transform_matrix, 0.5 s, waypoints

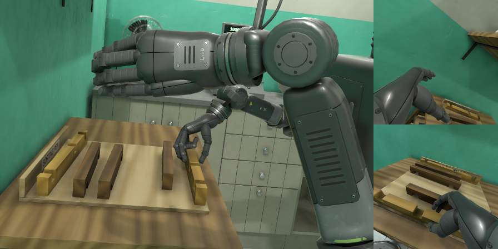R 343 -276 56, 1 41 -91, 100 0 1, 32, tips 15 23 124, 24 71 125, 6 71 125, -10 40 63, -21 38 59. L 497 261 350, 34 -88 -33, -94 -34 -5, 96, tips 15 12 123, 21 -106 124, 4 -106 125, -13 -107 122, -28 -104 102. Base. Camera 489 832 406, -10 -97 -22, -99 8 11
right matrix: -0.008 1.000 0.009 0.343 0.912 0.003 0.411 -0.276 0.411 0.012 -0.912 0.056; gripper: 0.032; thumb: 0.015 0.023 0.124; index: 0.024 0.071 0.125; middle: 0.006 0.071 0.125; ring: -0.010 0.040 0.063; little: -0.021 0.038 0.059
left matrix: 0.068 -0.939 0.338 0.497 -0.331 -0.341 -0.880 0.261 0.941 -0.052 -0.334 0.350; gripper: 0.096; thumb: 0.015 0.012 0.123; index: 0.021 -0.106 0.124; middle: 0.004 -0.106 0.125; ring: -0.013 -0.107 0.122; little: -0.028 -0.104 0.102
base: 0.000 0.000 0.000

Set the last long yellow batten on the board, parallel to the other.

right matrix: -0.010 0.995 0.101 0.414 0.933 -0.027 0.360 -0.259 0.361 0.098 -0.928 0.094; gripper: 0.033; index: 0.024 0.070 0.125; ring: -0.010 0.040 0.065
left matrix: 0.068 -0.939 0.338 0.497 -0.332 -0.341 -0.880 0.261 0.941 -0.052 -0.334 0.350
